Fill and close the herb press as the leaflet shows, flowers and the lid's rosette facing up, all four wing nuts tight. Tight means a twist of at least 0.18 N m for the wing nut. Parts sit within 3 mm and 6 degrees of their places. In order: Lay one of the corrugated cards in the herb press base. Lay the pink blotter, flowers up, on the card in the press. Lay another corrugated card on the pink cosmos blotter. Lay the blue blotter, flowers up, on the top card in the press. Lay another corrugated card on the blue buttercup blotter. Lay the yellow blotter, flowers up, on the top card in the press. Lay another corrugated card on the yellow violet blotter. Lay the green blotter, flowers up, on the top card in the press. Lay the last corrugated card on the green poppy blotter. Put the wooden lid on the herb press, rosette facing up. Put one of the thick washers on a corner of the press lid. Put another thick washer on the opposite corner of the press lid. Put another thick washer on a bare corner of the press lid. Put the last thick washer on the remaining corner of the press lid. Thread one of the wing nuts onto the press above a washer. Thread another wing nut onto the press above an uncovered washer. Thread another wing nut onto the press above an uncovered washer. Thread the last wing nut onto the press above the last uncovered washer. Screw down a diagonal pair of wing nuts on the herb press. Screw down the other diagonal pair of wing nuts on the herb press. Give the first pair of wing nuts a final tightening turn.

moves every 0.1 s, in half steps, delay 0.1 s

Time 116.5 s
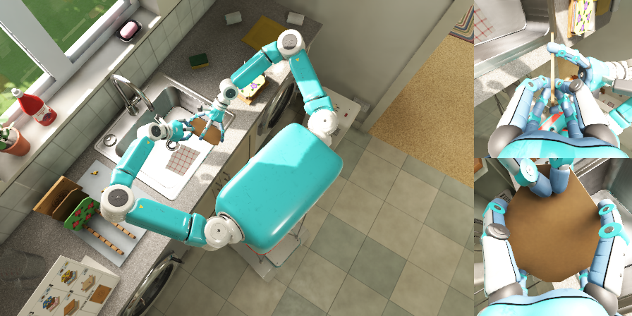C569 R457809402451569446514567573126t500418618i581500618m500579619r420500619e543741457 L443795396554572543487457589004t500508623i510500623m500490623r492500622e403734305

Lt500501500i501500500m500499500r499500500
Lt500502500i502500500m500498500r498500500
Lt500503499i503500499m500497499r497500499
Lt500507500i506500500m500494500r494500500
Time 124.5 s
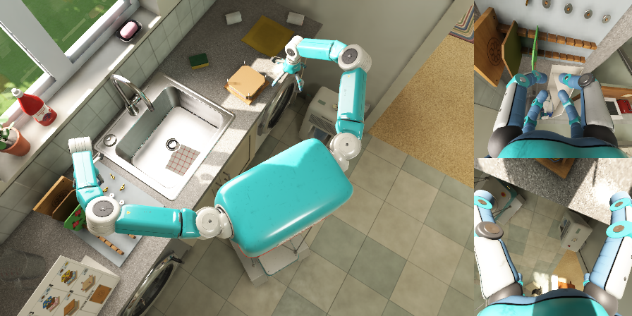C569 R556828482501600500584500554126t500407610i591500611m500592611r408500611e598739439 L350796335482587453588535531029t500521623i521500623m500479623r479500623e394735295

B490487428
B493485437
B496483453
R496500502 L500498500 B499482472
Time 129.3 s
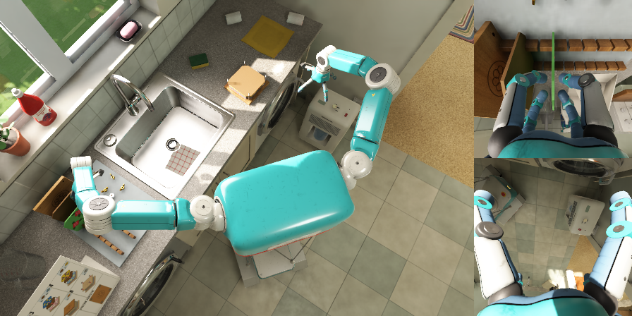C569 R585828471501600499593500538126t500407610i591500611m500592611r408500611e621740418 L333822327473587458593535514029t500521623i521500623m500479623r479500623e388743298

Lt500495500i495500500m500505500r505500500
Lt500495500r505500500
Lt500495500i495500500m500505500r505500500
Lt500495500i495500500m500505500r505500500
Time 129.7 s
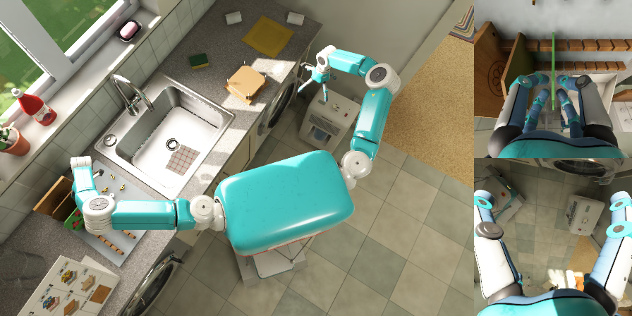C569 R585828471501600499593500538126t500407610i591500611m500592611r408500611e621740418 L333822327473587458593535514020t500516623i517500623m500483623r484500623e388743298

L501498497t500495500i495500500m500505500r505500500
Lt500495500i495500500m500505500r506500500
Lt500495500i495500500m500505500r506500500
Lt500495500i495500500m500505500r506500500
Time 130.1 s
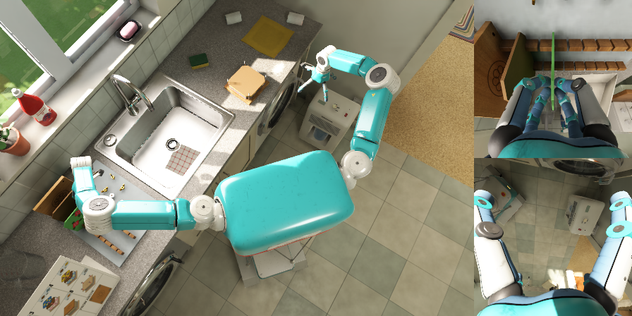C569 R585828471501600499593500538126t500407610i591500611m500592611r408500611e621740418 L334822327473587458593535514009t500511623i512500624m500488623r489500624e388743298

Lt500499499i497500499m500503499r503500499
Lt500493495i489500493m500511493r511500493
Lt500487491i480500486m500520486r520500486
Lt500483489i476500483m500524483r524500482
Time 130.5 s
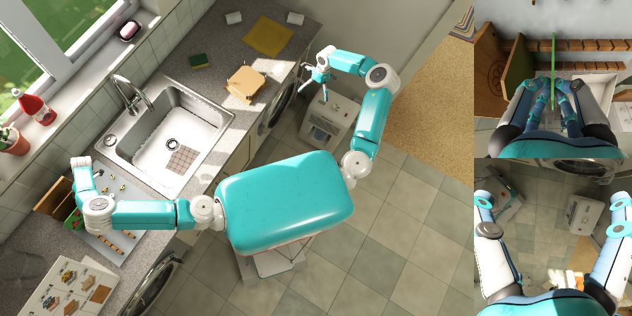C569 R585828471501600499593500538126t500407610i591500611m500592611r408500611e621740418 L334822327473587458593535514007t500509623i510500624m500490624r491500624e388743298

Li478500485m500522485r523500484
Lr522500484
hold
hold
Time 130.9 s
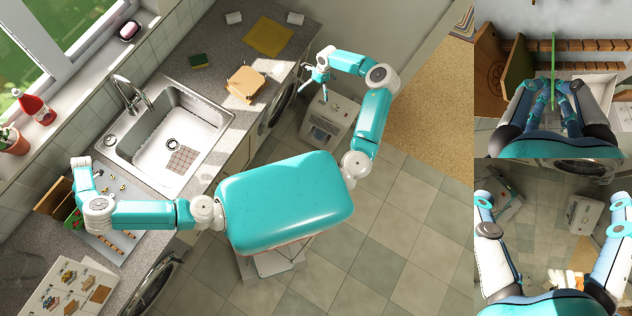C569 R585828471501600499593500538126t500407610i591500611m500592611r408500611e621740418 L334822327473587458593535514003t500508622i509500622m500491622r492500623e388743298

L507480510
L516458521
L528432535
L540420547501496497500e506478506
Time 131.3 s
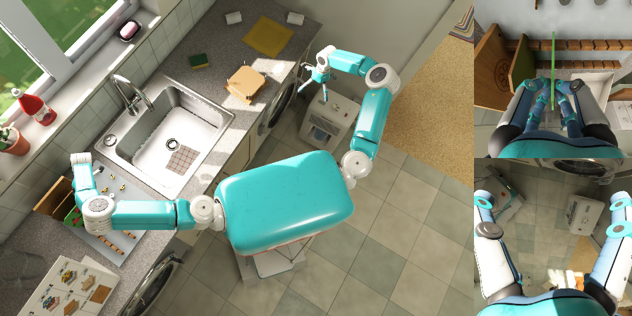C569 R585828471501600499593500538126t500407610i591500611m500592611r408500611e621740418 L336816330473587458593535514003t500508622i509500622m500491622r492500623e388742298

L569438554503490492500e506478515
L594466559504484486500
L605482558507480483500
L610488558508478480500
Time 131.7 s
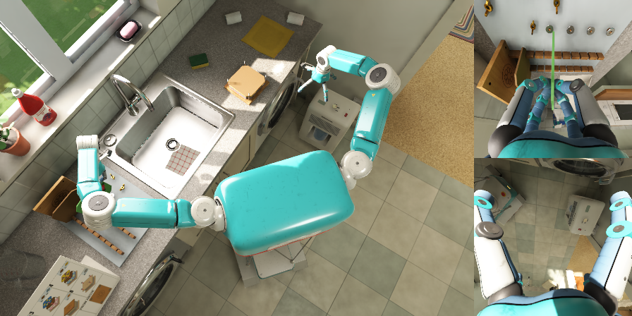C569 R586828471501600499593500538126t500407610i591500611m500592611r408500611e621740418 L352805343483589458593528523003t500508622i509500622m500491622r492500623e389738300

L610488558506478481500
L611488557507478483500
L610488558509480482500e503490532
L609488556508480480500e505486536
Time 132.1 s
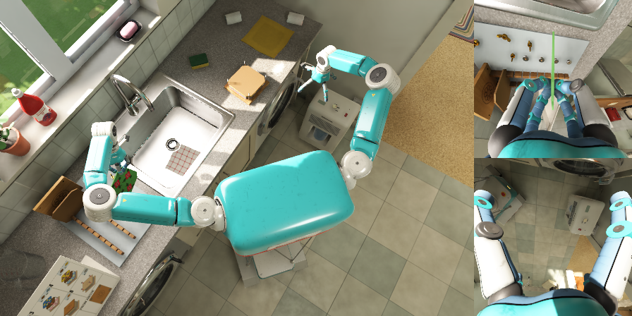C569 R586828471501600499593500538126t500407610i591500611m500592611r408500611e621740418 L377803356501592462591515539003t500508622i509500622m500491622r492500623e389736306

L610488558508478480500
L609490556507478483500
L610490557507480483500
L610488557508480480500
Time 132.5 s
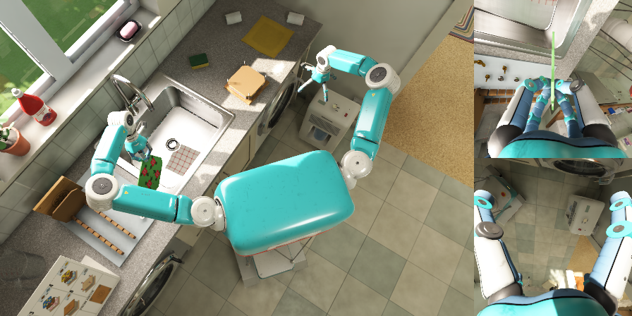C569 R586828471501600499593500538126t500407610i591500611m500592611r408500611e621739418 L401802369519593468585500553003t500508622i509500622m500491622r492500623e390734314

L609488556508478480500e513490541
L609490556507478483500
L609488556509478482500
L609488556508478480500
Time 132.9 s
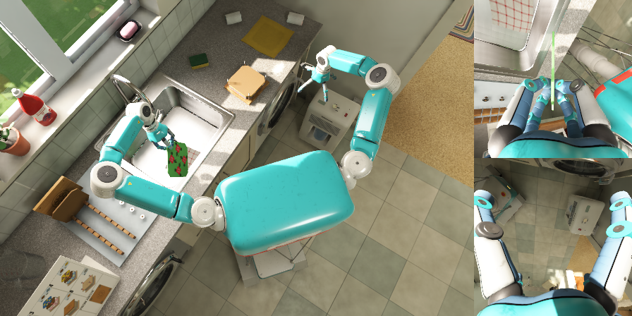C569 R586828471501600499593500538126t500407610i591500611m500592611r408500611e621740418 L425800382536591477574487566003t500508622i509500622m500491622r492500623e393733323

L608488554508480480500
L610490555509480482500e519500549
L609488556507480483500e524494550
L611488557507478483500
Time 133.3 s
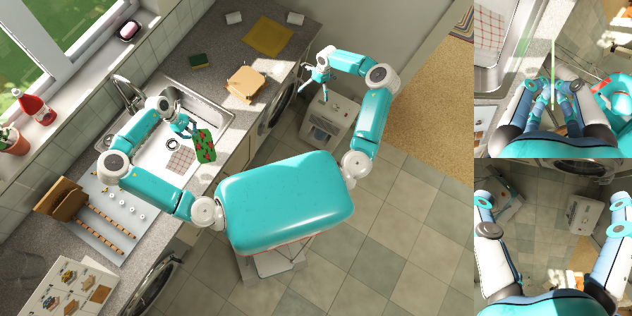C569 R585828471501600499593500538126t500407610i591500611m500592611r408500611e621740418 L449798395551585489561474575003t500508622i509500622m500491622r492500623e396733333

L610488557509478482500
L609490556508480480500
L607490552508480480500
L599488550507480483500
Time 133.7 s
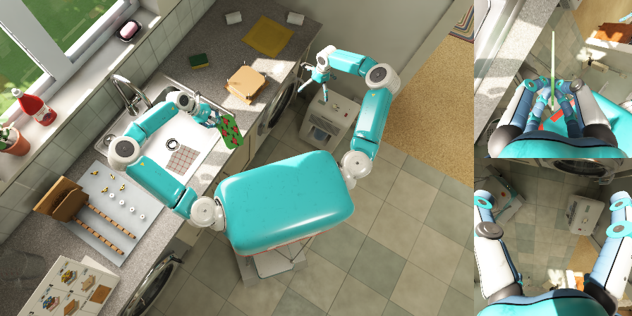C569 R585828471501600499593500538126t500407610i591500611m500592611r408500611e621740418 L474796408563578502544463582003t500508622i509500622m500491622r492500623e403734345

L576490537505484488500e531498538
L552492525504490491500e525494525
L526494511e511500512
L507498501502498499500e502502504
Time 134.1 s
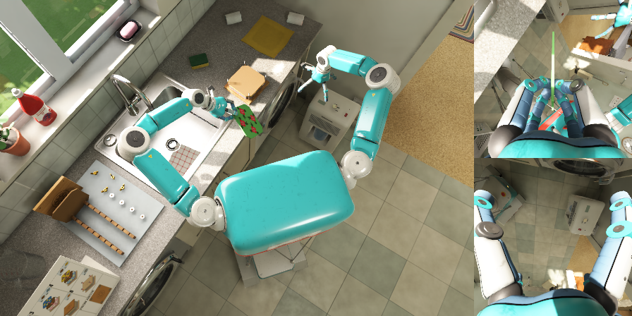C569 R586828471501600499593500538126t500407610i591500611m500592611r408500611e621740418 L489794416568572511532457584003t500508622i509500622m500491622r492500623e409734354

hold
hold
hold
hold
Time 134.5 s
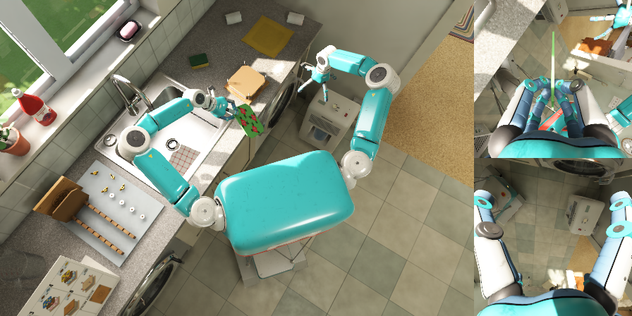C569 R586828471501600499593500538126t500407610i591500611m500592611r408500611e621739418 L489795416568572512532457584003t500508622i509500622m500491622r492500623e410734354

hold
hold
L500496496
hold
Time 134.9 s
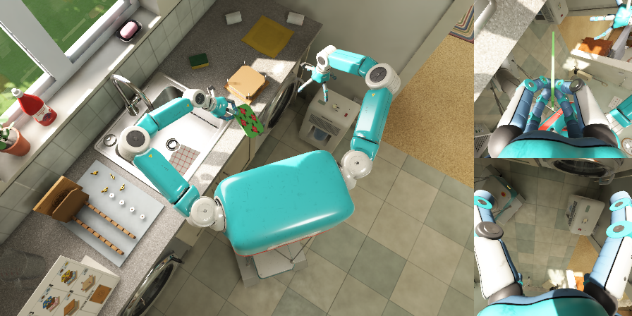C569 R586828471501600499593500538126t500407610i591500611m500592611r408500611e621740418 L489795416568572512532457584003t500508622i509500622m500491622r492500623e410734354

hold
hold
B501500504
B503500514
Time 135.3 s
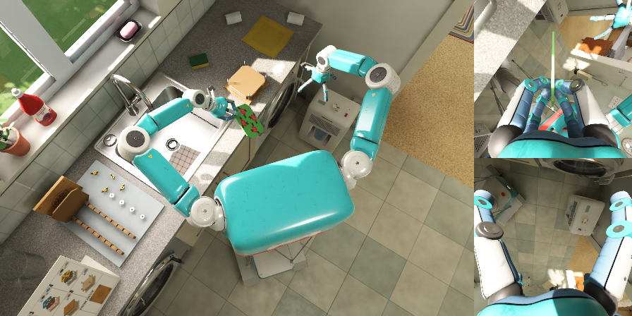C569 R586828471501600499593500538126t500407610i591500611m500592611r408500611e621740418 L489794415568572512532457584003t500508622i509500622m500491622r492500623e409734354

B506500531
R497498499 B509501546
R496498500 L496498500 B511503557
R494498502 B513504564
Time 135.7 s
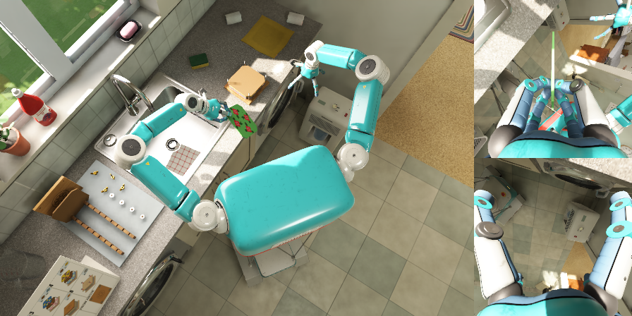C569 R570828478500600500588500547126t500407610i591500611m500592611r408500611e612740427 L479794413566572518523457587003t500508622i509500622m500491622r492500623e407734347

L497498499 B514506566
L499498498 B515509561
B514512553
B513514541
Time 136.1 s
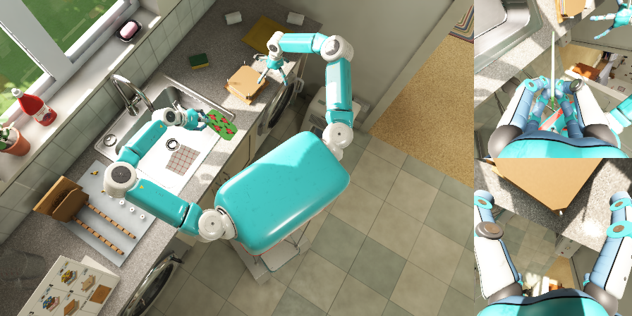C569 R529828490501600500575500566126t500407610i591500611m500592611r408500611e584740449 L457794405560572534502457590003t500508622i509500622m500491622r492500623e403734324

R502500500 B510516528
R504498500 B506519515
B502520502
L508494498
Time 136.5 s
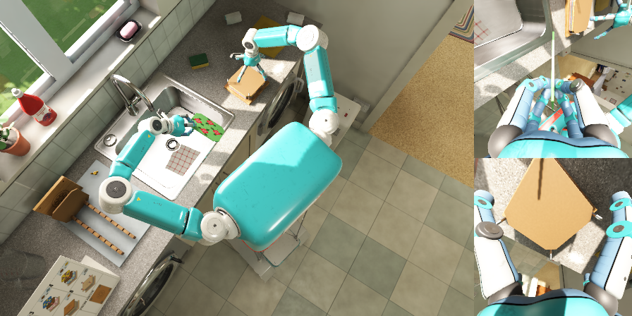C569 R507828494501600500566500575126t500407610i591500611m500592611r408500611e563740461 L445795401556572541491457590003t500508622i509500622m500491622r492500623e402734311

R506494496
hold
hold
R491490480496498504500 B500500500
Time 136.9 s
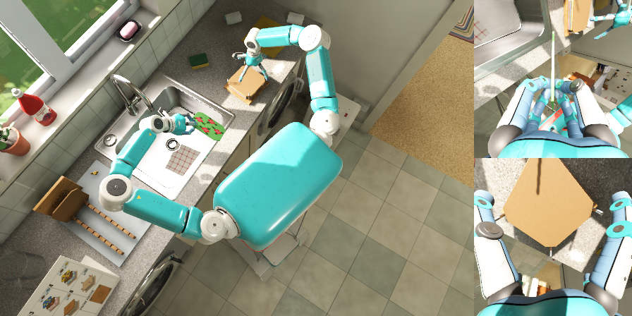C569 R510828494501600500567500574126t500407610i591500611m500592611r408500611e564739461 L446794402556572540492457590003t500508622i509500622m500491622r492500623e401734313

R480482457492494510500
R465472434489492517500
R453460406487488523500 L502496494
R447452390485486527500e516478493 L503494488
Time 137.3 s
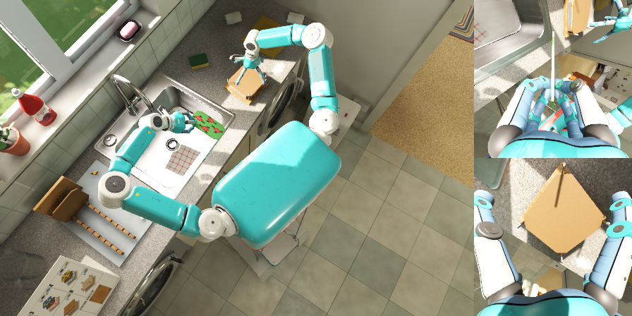C569 R504824484492599493564511576126t500407610i591500611m500592611r408500611e567737461 L446795404557572539493457590003t500508622i509500622m500491622r492500623e400734314

R447456390481486527500e512484495
R445458394481488527500e512490497 L500498502
R447458394481488527500e508494498
R451454390481486527500e502496498
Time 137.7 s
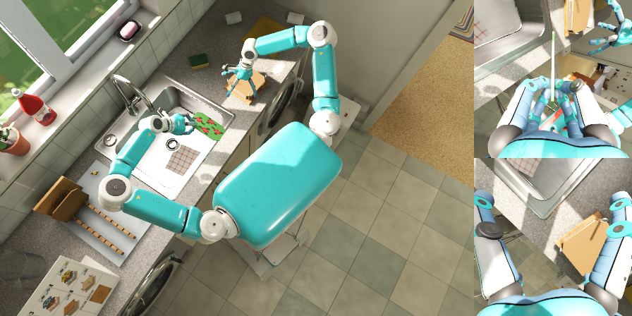C569 R490815459473594479551532579126t500407610i591500611m500592611r408500611e570734460 L446795402556572540492457590003t500508622i509500622m500491622r492500623e401734313

R452454390481486527500e496500500 L504496498
R450456392481488529500e490504502
R448458392481488529500e482508503
R448460396483486527500e472510501
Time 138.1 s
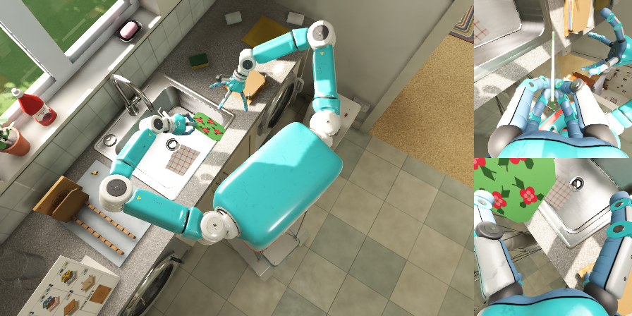C569 R479805435458583463535552578126t500407610i591500611m500592611r408500611e569733460 L446794402556572540492457590003t500508622i509500622m500491622r492500623e401734313

R452462400483488525500 L502496498
R463468419487490519500
R476476447491494514500 Lt500486491i479501486r523501484
R489488474494496508500
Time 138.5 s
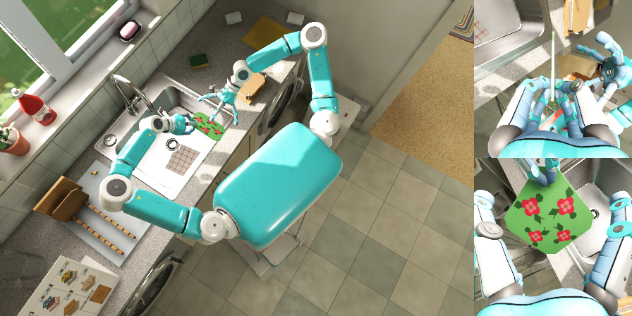C569 R469798416449571451519565574126t500407610i591500611m500592611r408500611e563735460 L446794402556572540492457590003t500508622i509500622m500491622r492500623e401734313

R498496490
L502498498
hold
hold
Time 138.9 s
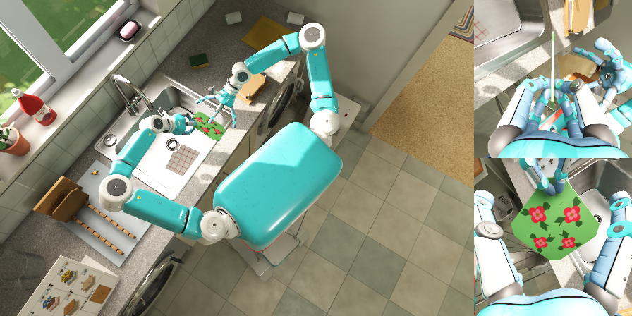C569 R468797414448569449517566573126t500407610i591500611m500592611r408500611e561736460 L446794402556572540492457590003t500508622i509500622m500491622r492500623e401734313

hold
hold
R502496502
Li479501486r523501484
Li479501486r523501484
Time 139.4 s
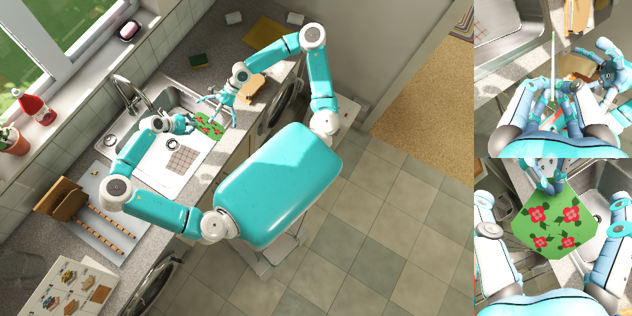C569 R468797414448569449517566573126t500407610i591500611m500592611r408500611e562736460 L446794402556572540492457590003t500508622i509500622m500491622r492500623e401734313

R502498498 Li479501486r523501484
Li479501486r523501484
R500500496 Li479501486r523501484
R494508490 Li479501486r523501484
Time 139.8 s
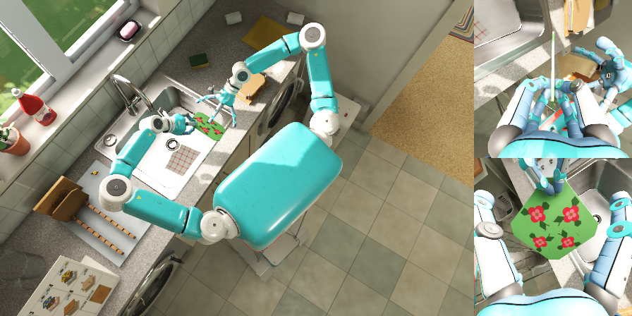C569 R468797414448569449517566573126t500407610i591500611m500592611r408500611e562736460 L446794402556572540492457590003t500508622i509500622m500491622r492500623e401734313

R485520485 Li479501486r523501484
R473534475500502498500 Li479501486r523501484
R467544467 Li479501486r523501484
R471538471 Li479501486r523501484
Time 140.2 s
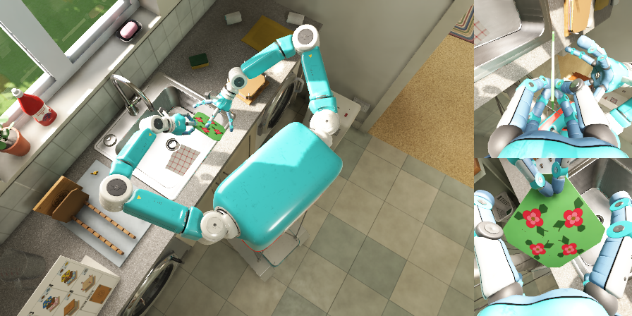C569 R463803410448569450518566573126t500407610i591500611m500592611r408500611e556738460 L446794402556572540492457590003t500508622i509500622m500491622r492500623e401734313

R479528479 Li479501486r523501483
R492514488 Li479501486r523501483
Li479501486r523501484
Li479501486r523501484
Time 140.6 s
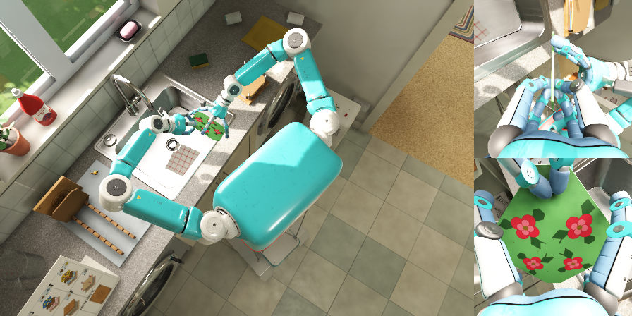C569 R459809407448569450518566573126t500407610i591500611m500592611r408500611e548740458 L446794402556572540492457590003t500508622i509500622m500491622r492500623e401734313

Li479501486r523501483
Rt500505504i496500503m500496503r504500503 Li479501486r523501483
Rt500513509i488500508m500488508r512500508 Li479501486r523501483
Rt500513509i488500508m500488508 Li479501486r523501483
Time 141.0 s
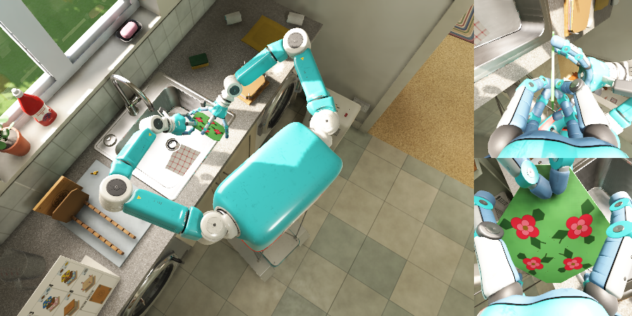C569 R459809407448569450518566573126t500409611i590500612m500591612r410500612e548740458 L446794402556572540492457590003t500508622i509500622m500491622r492500623e401734313

Rt500513508i488500508m500489507r512500508 Li479502486r523501483
Rt500501500i498500501m500497501r502500501 Li479502486r523501483
Rt500502501i494500503m500494503r505500503 Li479502486r523502484
Rt500505502i489500504m500490504r510500504 Li479502486r523502484
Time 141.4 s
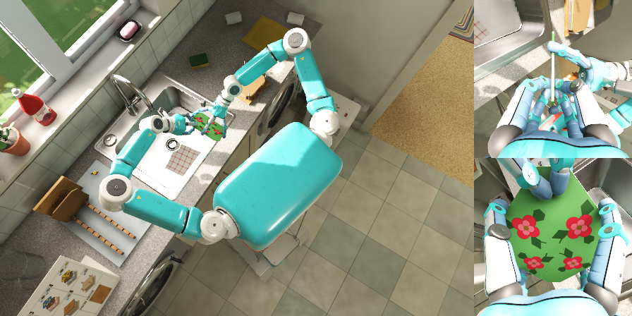C569 R460809407448569450518566573126t500419618i582500618m500581618r419500618e548740458 L446795402556572540492457590003t500508622i509500622m500491622r492500623e401734313

Rt500506503 Li479502486r523502483
Rt500506503 Li479502486r523502483
Ri491500504 Li479502486r523502484
Rm500492503 Li479502486r523502484
